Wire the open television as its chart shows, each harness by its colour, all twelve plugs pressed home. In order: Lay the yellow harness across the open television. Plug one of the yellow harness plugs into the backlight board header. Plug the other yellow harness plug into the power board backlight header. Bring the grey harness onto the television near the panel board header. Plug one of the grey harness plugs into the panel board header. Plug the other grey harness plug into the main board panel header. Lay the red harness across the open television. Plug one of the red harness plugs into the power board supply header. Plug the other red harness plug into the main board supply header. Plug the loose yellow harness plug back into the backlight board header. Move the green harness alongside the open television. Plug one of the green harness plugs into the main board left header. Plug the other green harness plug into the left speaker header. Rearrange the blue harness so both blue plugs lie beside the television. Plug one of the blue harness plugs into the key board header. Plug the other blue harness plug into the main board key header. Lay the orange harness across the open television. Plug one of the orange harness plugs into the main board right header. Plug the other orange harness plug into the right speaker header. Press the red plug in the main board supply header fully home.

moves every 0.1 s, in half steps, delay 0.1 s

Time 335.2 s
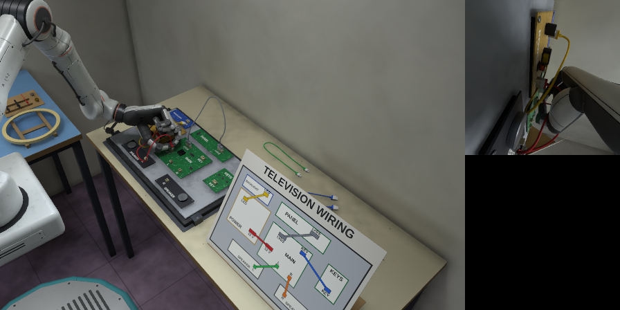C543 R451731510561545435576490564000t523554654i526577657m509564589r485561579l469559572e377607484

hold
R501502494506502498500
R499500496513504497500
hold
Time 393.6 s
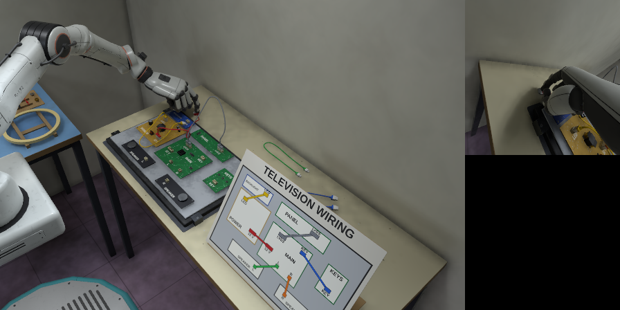C543 R452740575519598502597481485000t528598646i529626678m509562606r486557594l470555585e381627490

R516502510
R519502513
R519500513
hold
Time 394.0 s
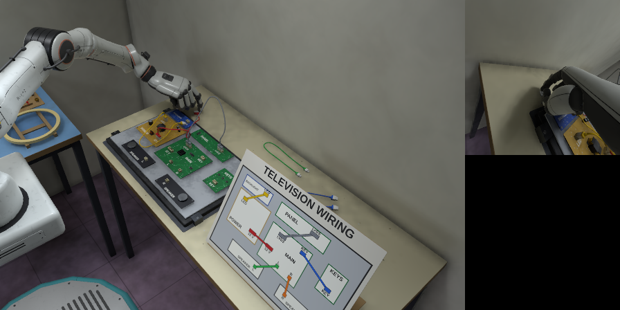C543 R456740578519598502597481485000t528598646i530626678m509562606r486557594l470555585e383633490

hold
hold
hold
hold
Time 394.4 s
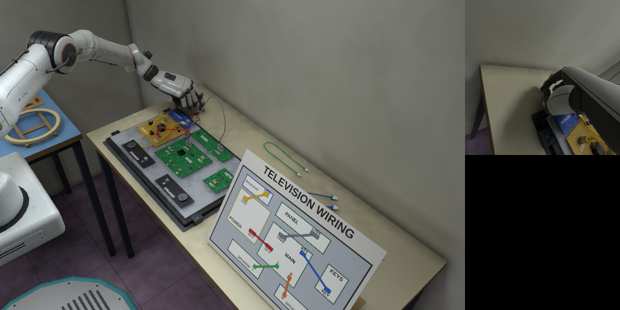C543 R456740579519598502597481486000t528598646i530625678m509562606r486557594l470555585e383633490

R500490497
R499482496501500502500
R491474489502500509500
R483470483503500516500
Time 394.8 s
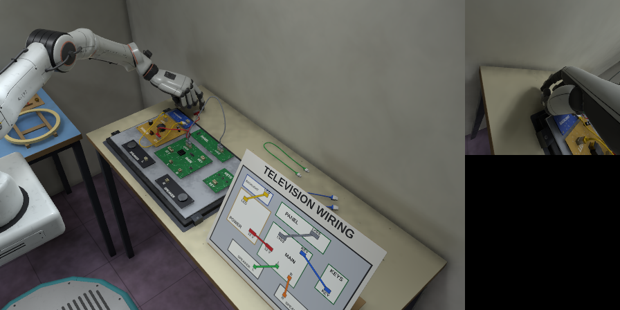C543 R456738578518598503597483486000t528598646i530625678m509562606r486557594l470555585e383629490

R475470474506500523500
R469478469509502529500
R471482472508502525500
R478486480505500519500
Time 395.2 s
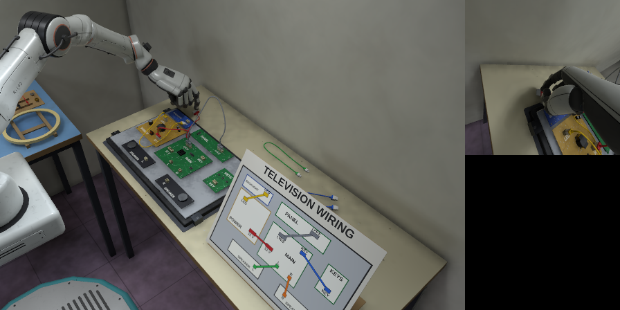C543 R450734574503600507599498485000t528598646i530625678m509562606r486557594l470555585e385617486

R488492489
R498496494
hold
hold
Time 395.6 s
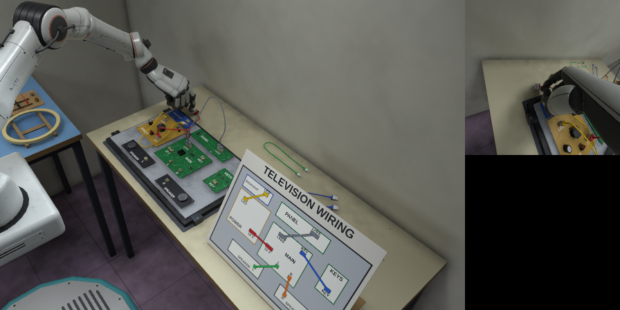C543 R447732572495599510599506485000t528598646i530625678m509562606r486557594l470555585e385612483

hold
hold
hold
hold
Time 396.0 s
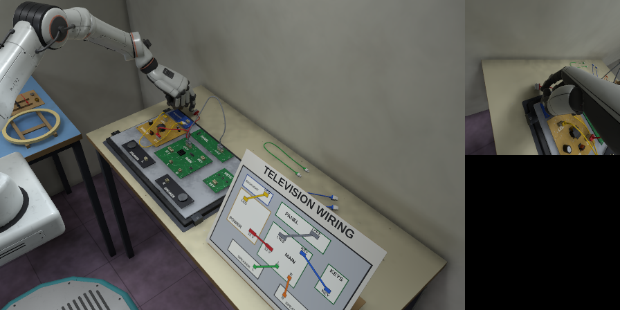C543 R447732572495599510599506485000t528598646i530625678m509562606r486557594l470555585e385612483

hold
R499502498
R498506501
R498510501
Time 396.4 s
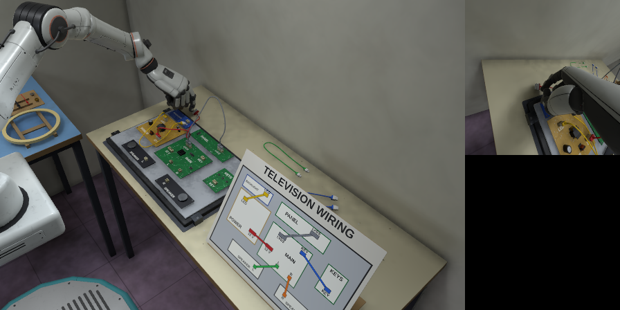C543 R447733572495599509599506485000t528598646i530625678m509562606r486557594l470555585e385613484

R498508501
R499508498
R500508497
R500510497
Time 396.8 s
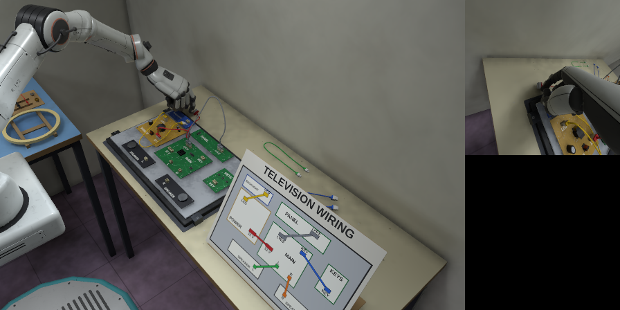C543 R447735573495599509599506485000t528598646i530625678m509562606r486557594l470555585e386614484

R500508497
R502506499
R504504499
R507502499
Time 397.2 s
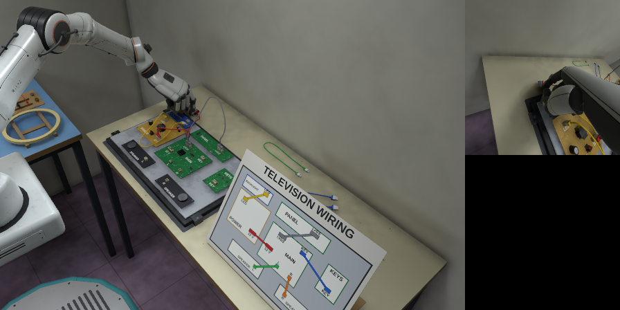C543 R447738573495599509599506485000t528598646i530625678m509562606r486557594l470555585e386616485

R508498501
R510498499
R510498499
R511498501
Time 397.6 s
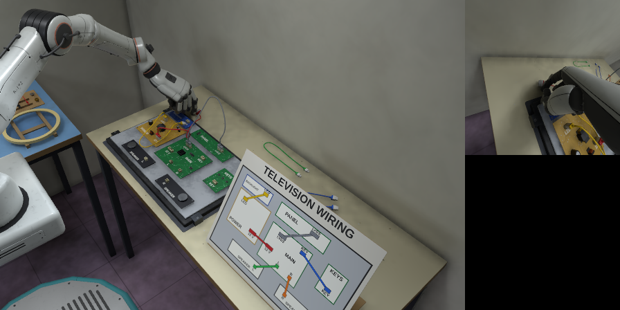C543 R449738573495599509599506485000t528598646i530625678m509562606r486557594l470555585e387617485

R511498501
R512498498
R512498498
R512498498
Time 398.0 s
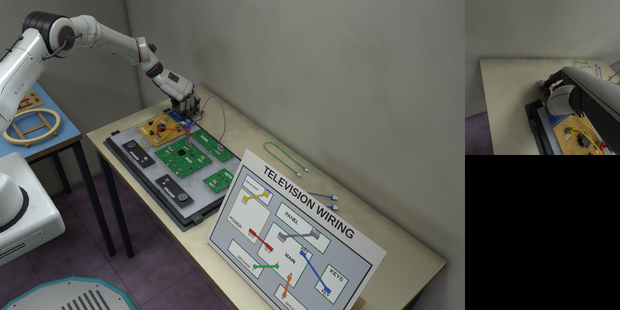C543 R452738574495599509599506485000t528598646i530625678m509562606r486557594l470555585e388619485

R510498497
R510498497
R512500498
R509500498
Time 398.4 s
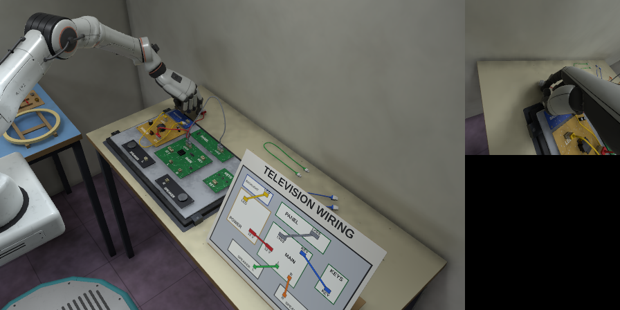C543 R454738574495599509599506485000t528598646i530625678m509562606r486557594l470555585e389620485

hold
R500498497
R500498497
hold
R503498497
R512496498
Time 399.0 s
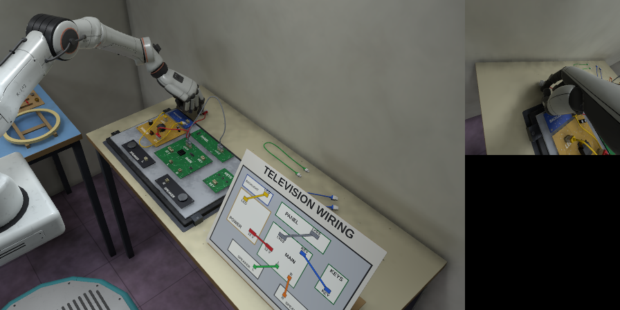C543 R455738574495599509599506485000t528598646i530624678m509562606r486557594l470555585e390620485

R520496496
R522496495
R522496495
R522496495
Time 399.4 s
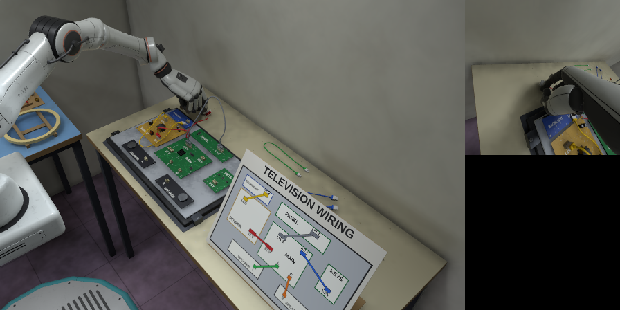C543 R460738573495599509599506485000t528598646i530625678m509562606r486557594l470555585e392622484

R517496496
R506494498
R493488498
R484476500
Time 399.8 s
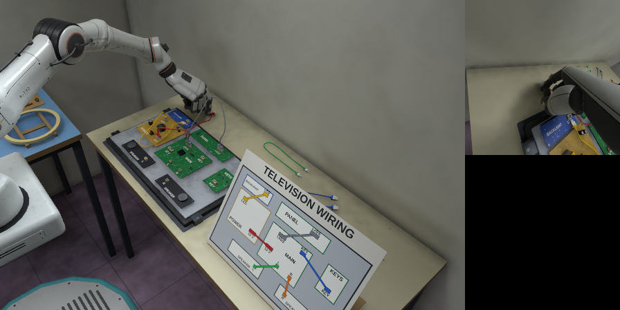C543 R462737573495599509599507485000t528598646i530625678m509562606r486557594l470555585e393621484

R483466501
R486462499
R493468498
R497480497
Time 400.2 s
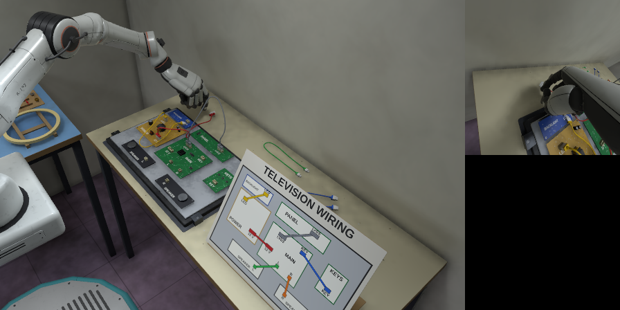C543 R459730574495599510599506485000t528598646i530625678m509562606r486557594l470555585e391616483

hold
R499498498
hold
R503498497502500499500t497473508i492495500
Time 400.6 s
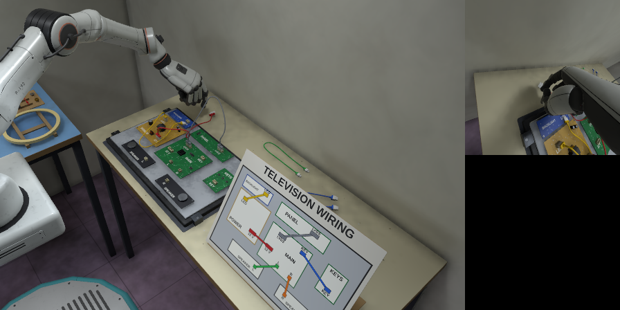C543 R459729574495599510599506485000t528598646i530625678m509562606r486557594l470555585e391616483

R510502494506502498500t497444509i492489500m499500500
R520504493512504495500t497449507i494487497m499500500
R531504490518506493500i499489492
R535504489522506492500i500489482m501500500
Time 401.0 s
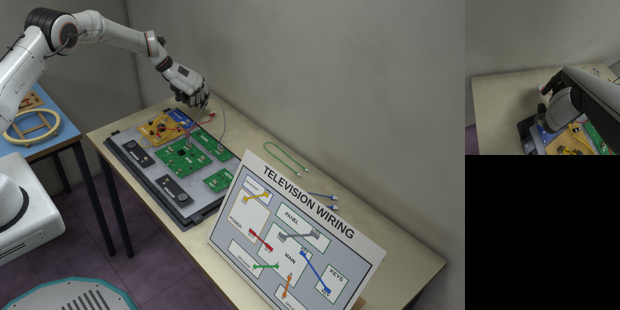C543 R463730573499598517598504483020t525545654i522610675m508562606r486557594l470555585e392614481

R538506486524506491500i502489482
R537506488524506491500i502490488
R532506489524506491500i502490496
R529506488522506492500t500501500i500501499
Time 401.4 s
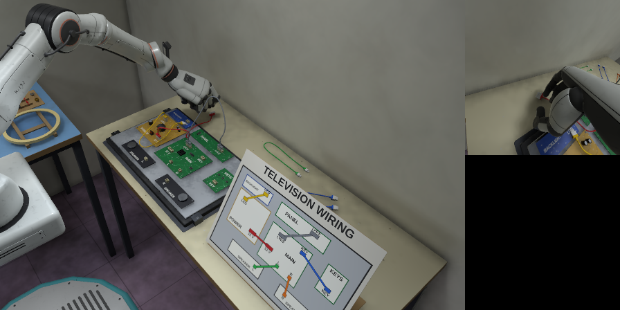C543 R472732572506594534598502479015t524542654i524596657m509562606r486557594l470555585e395611478

R528504490520506493500t500504499i500501499m500500498r500500499l500500499
R528502493518506493500t500499500i500496500m499500500r500500501l499500500
R525502492516506494500t499497500i500496500r500501500l500500499
R519504492515504496500t500499500i501495499m500500497r500501497l500501498
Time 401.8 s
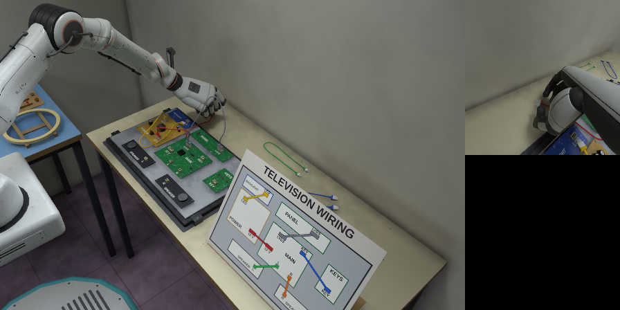C543 R478733571511588546597501476014t524542654i524594657m508562605r486557594l469555584e398611477

R515502493512504495500t500500501i500497500m500500501r499500500l501500500
R509500495507502496500t500501500i500498500m500500501r500500501
R505500496t500499500i500500501
Rt500500499i500498499
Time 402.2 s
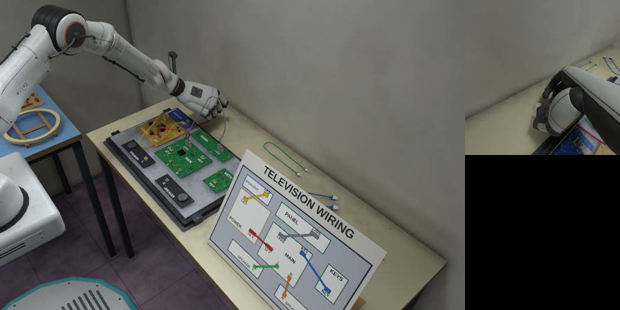C543 R480733571513585551597500474013t524542654i524592657m509561605r486557594l470555584e399612477

Rt500499500i500499500
Rt500501500i500498499
Rt501504499i501496498m500500497r500500497l500501497
R502504499500498500500t501507498i501493497m500500495r500500496l501500496
R503512500500494500500t500499501i500501501m500500499r500499500l501500500
R501518502500492500500i499503502m500500503r500500503l500500503
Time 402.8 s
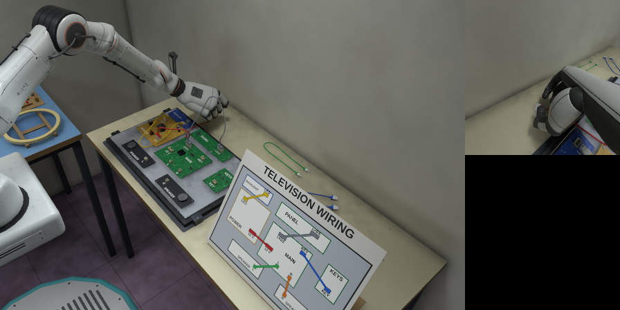C543 R481734571513585551597500475006t525547653i525587654m509561601r486557590l470556581e399613477

R498518501502492499500m500500503l500500503
R497512500502492499500t500499500m500501503
R499510498
R499502498501498502500
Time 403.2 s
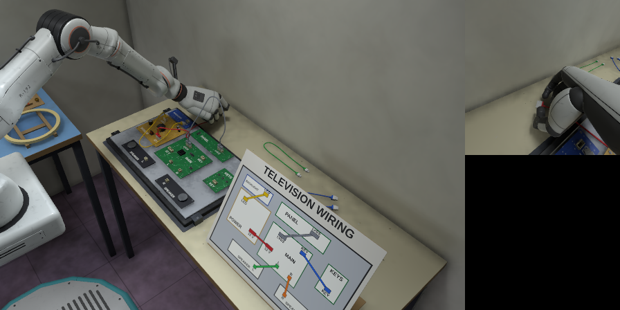C543 R480738572510585552598500481012t524543655i524591657m509561605r486557594l470556585e401615477

hold
Ri500499500
hold
R500500497
R502502499
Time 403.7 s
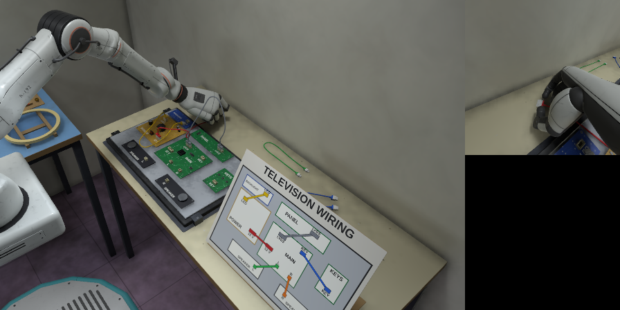C543 R480739572509585552598500482012t524543654i524591657m509562606r486557594l470556585e401615477

R502504499
R500506500
R500506500
R500506500
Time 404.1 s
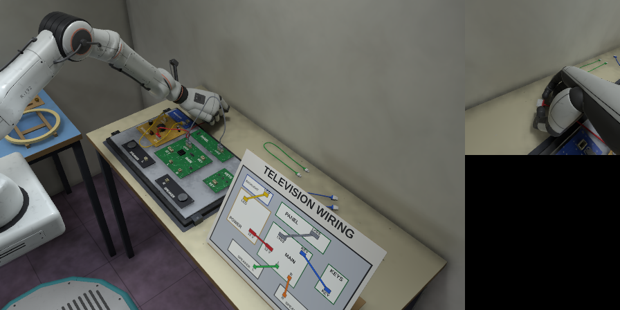C543 R480740572509585552598500482012t524543654i524591657m509562606r486557594l470556585e401617477

R500506500
R500508500
R499508498
R500504497
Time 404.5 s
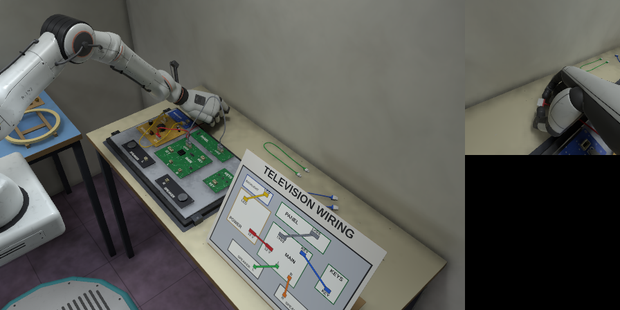C543 R481742573509585552598500482012t524543654i524591657m509562606r486557594l470556585e401618478

R500502497
R500502497
R500504497
R499502498
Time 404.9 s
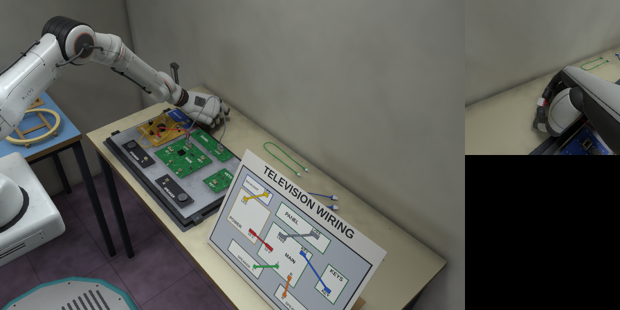C543 R481744573509585552598500482012t524543654i524591657m509562606r486557594l470556585e401619478

R499504498
R499506498
R500498497
hold
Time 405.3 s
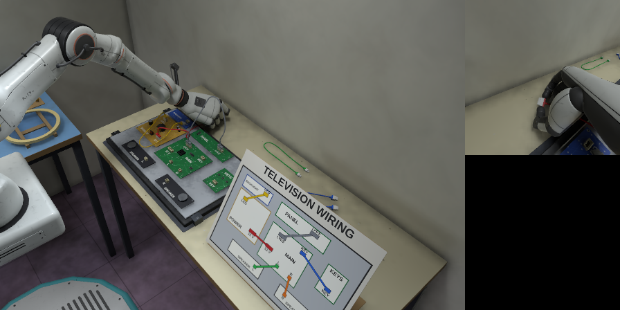C543 R481744573510585552598500482012t525543654i525591656m509562606r486557594l470556585e402620478

hold
hold
hold
hold
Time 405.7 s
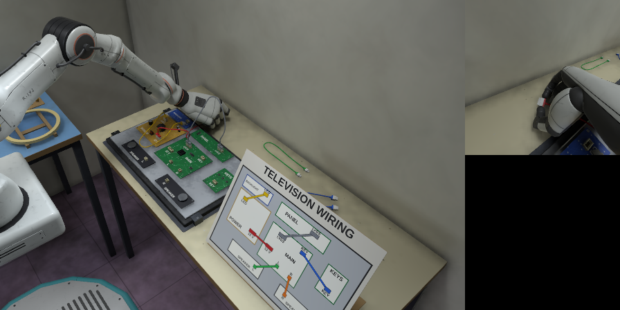C543 R481744573509585552598500482012t525543654i525591656m509562606r486557594l470556585e402620478

hold
hold
hold
R500496497
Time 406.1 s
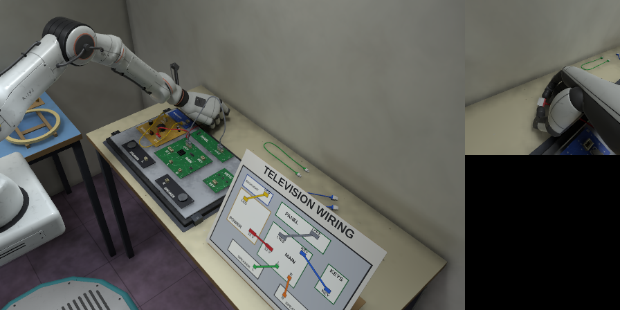C543 R481744573509585552598500482012t525543654i525591656m509562606r486557594l470556585e402619478

R502496496500500497500
R501494494497500484500
R496492495497500474500
R494492499498500478500
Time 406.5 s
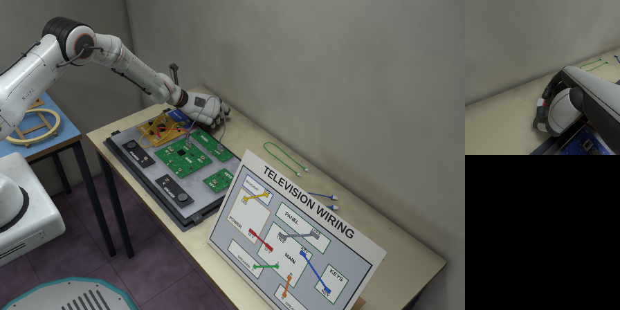C543 R481743572516585551598492482012t525543654i525591657m509562606r486557594l470556585e400620480

R499496498
hold
hold
hold
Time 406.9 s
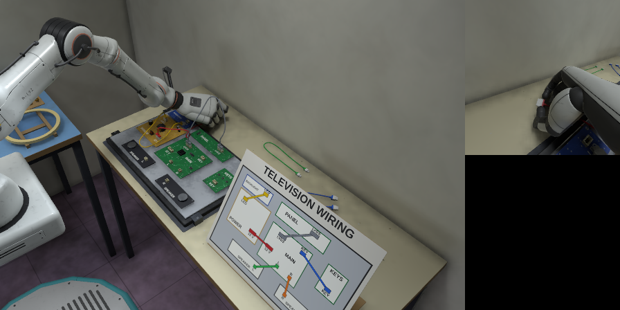C543 R481743572521584550597486482012t525543654i525591657m509562606r486557594l470556585e399621480

R499498498t500504500i501495500
hold
Ri501495500
Rt500499500
Rt500500499i500497498m500500499r500500499l500500499
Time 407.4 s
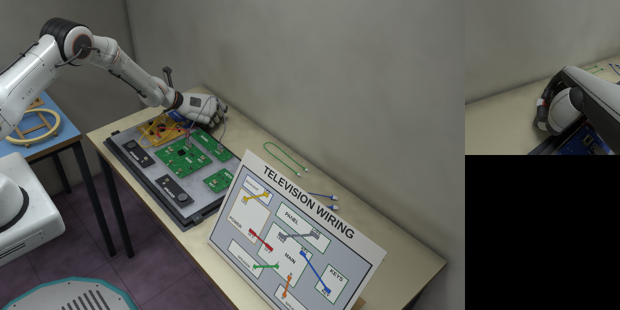C543 R481743572521584550597486482007t525546655i526587657m509562606r486557594l470556585e399621480

Rt500503498i500495497m500499495r500500496l500500496
Rt500505499i500495498l501501496
Rt500503499i500497499m500500495r500500496l501501496
Rt500504499i500496499m500500495r500500496l501501496
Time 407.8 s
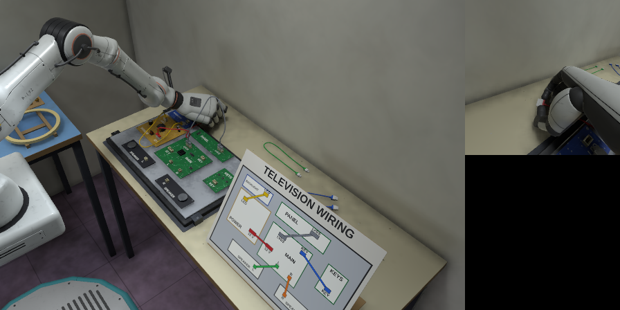C543 R481743572521584550597486482006t525546654i525584656m509561602r486557591l470556581e399621480

Rt501505499i501495499r500500496
Rm500500496r499501496l500501497
R499492498i501495498m500500496r499501496l500501497
R499482498m500500496r500501496l500501497
